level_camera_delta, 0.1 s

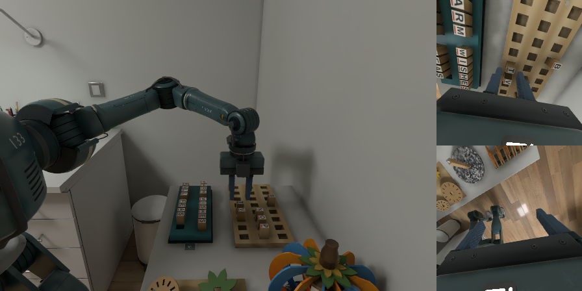R -208 142 -50, 0 100 0, -22 0 -97, 110. L 64 375 587, 0 100 -1, 100 0 3, 32. Base. Camera 432, 0 36 93, 100 -1 0

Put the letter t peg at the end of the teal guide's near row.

R500500500 L502503500500500500500
